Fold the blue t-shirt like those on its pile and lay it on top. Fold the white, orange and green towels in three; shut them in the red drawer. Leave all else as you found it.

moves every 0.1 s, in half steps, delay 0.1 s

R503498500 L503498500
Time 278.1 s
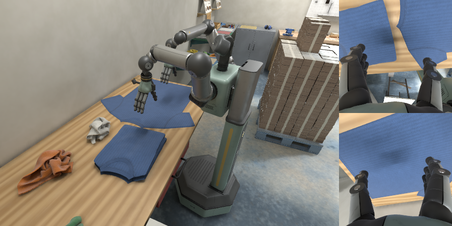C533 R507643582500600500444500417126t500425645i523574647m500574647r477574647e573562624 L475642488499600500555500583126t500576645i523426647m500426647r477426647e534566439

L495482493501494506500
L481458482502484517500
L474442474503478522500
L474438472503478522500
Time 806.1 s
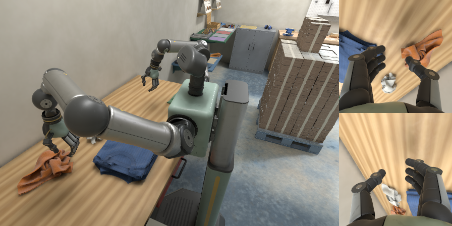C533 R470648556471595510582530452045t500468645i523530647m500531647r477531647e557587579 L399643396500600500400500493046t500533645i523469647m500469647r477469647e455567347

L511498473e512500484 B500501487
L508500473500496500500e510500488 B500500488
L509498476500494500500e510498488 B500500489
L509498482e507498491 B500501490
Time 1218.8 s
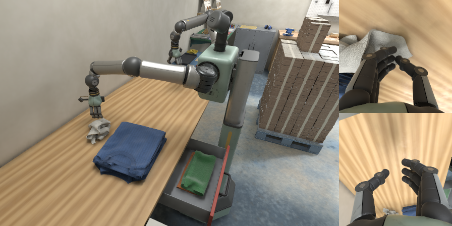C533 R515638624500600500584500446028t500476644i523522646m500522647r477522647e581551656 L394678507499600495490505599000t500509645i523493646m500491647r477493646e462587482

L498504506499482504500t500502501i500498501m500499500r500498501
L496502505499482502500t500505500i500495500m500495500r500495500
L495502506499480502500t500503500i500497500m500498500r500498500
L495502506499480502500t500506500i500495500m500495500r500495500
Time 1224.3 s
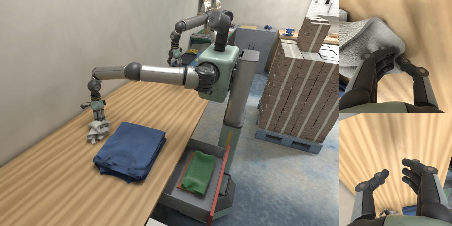C533 R515638624500600500584500446028t500476644i523522646m500522647r477522647e581551656 L392688509497600491448506585001t500508644i523493645m500489646r477492645e461595488

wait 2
Lt500490496r500501500
Lm500508498
Li500501500
Lt500490495r500502500
hold
L504498498i500502500
L506488499
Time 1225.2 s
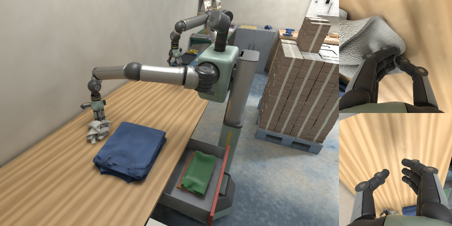C533 R515638624500600500584500446028t500476644i523522646m500522647r477522647e581551656 L393688509497600491448506585001t500508644i523495644m500489646r477495644e461595488

L506476499m500509497
L506468499t500490495m500510497
L507466501
L509466502
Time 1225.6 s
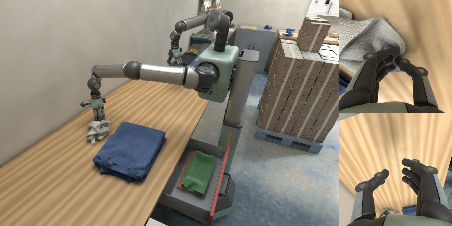C533 R515638624500600500584500446028t500476644i523522646m500522647r477522647e581551656 L393684509497600491448506585001t500507644i523497645m500489647r477496644e461592486

L507468501r500501500
L507468501
L509466502500498500500
L513450513503492502500
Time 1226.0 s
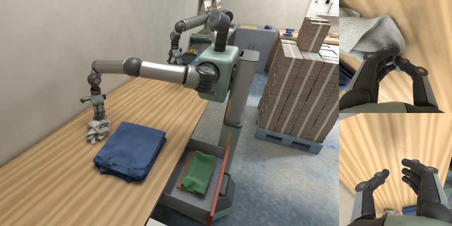C533 R515638624500600500584500446028t500476644i523522646m500522647r477522647e581551656 L394677510497600491448506585001t500507644i523497644m500489647r477496644e462588485

L522436523508486506500
L526428526510482510500
L524428524510482510500e512452463
L523428526511480509500e516446474
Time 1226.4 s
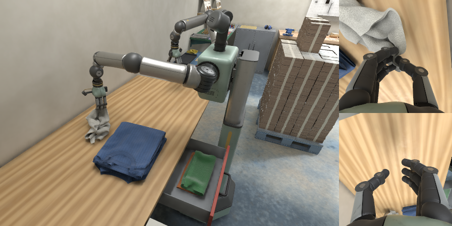C533 R515638624500600500584500446028t500476644i523522646m500522647r477522647e581551656 L397665515493600495440499580001t500507644i523497644m500489647r477496644e463579477

L524428527511480509500e518448474
L526430526511478509500e518456474
L525432523512476510500e517460475
L524436522512474507500e518462484
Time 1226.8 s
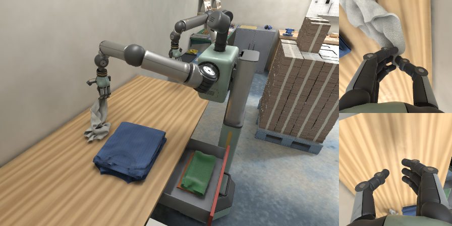C533 R515638624500600500584500446028t500476644i523522646m500522647r477522647e581551656 L402649521485599502429488569001t500507644i523497644m500488647r477496644e466568470

L523442519513470503500e515470491
L522448517513468503500e513474493
L522450517512468502500e515472494
L523452516512470502500e512476494
